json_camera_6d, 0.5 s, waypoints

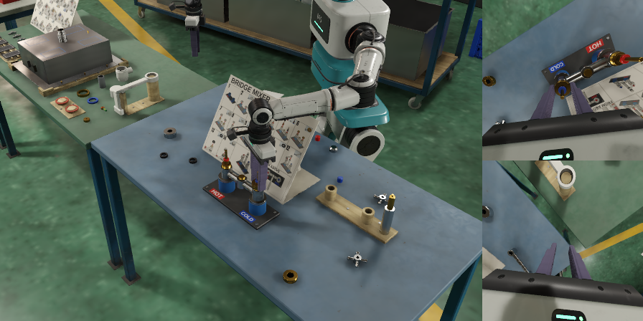R -190 -460 2200, 0 79 61, 11 -60 79, 32. L 54 68 1627, 0 80 61, -39 -56 73, 40. Base. Camera 1168, 0 -79 -61
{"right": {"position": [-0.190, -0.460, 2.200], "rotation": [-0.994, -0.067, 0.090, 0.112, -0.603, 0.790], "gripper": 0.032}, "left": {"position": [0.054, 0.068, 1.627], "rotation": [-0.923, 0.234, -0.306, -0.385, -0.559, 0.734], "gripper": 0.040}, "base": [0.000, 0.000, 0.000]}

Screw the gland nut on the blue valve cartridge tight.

{"right": {"position": [-0.190, -0.459, 2.200], "rotation": [-0.994, -0.067, 0.090, 0.112, -0.604, 0.789], "gripper": 0.032}, "left": {"position": [0.054, 0.069, 1.627], "rotation": [-0.935, 0.215, -0.280, -0.353, -0.567, 0.744], "gripper": 0.051}, "base": [0.000, 0.000, 0.000]}
